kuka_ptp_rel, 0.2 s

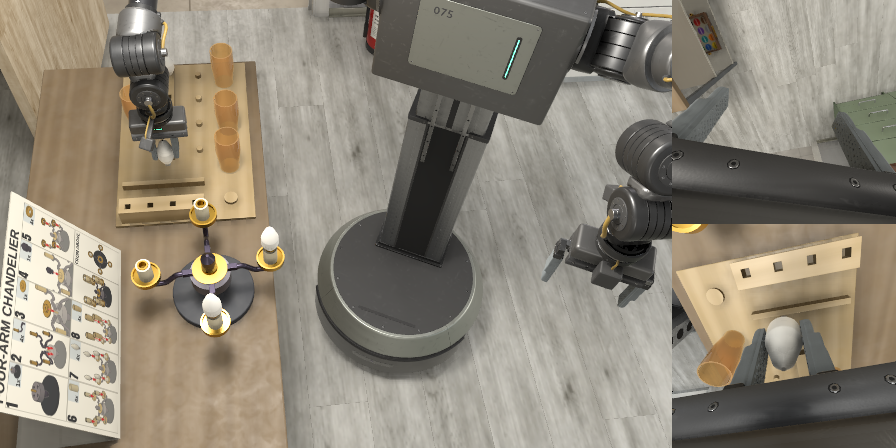R joints 90 83 -108 110 -73 -6 -94, 352 -552 176, 0 0 -100, 50 -87 0, 34. L joints 133 34 -123 105 -75 32 155, 506 291 445, 0 0 -100, 0 100 0, 110. Torso joints 896. Base. Camera 1109 33 1369, -52 -13 -85, -34 94 6

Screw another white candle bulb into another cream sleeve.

R: PTP_REL {A1 4.85, A2 -6.16, A3 -3.66, A4 -3.13, A5 -0.44, A6 2.42, A7 -4.99}
R: GRIP(27.6)
L: PTP_REL {A1 0.11, A2 0.02, A3 -0.06, A4 0.08, A5 0.05, A6 0.04, A7 0.05}
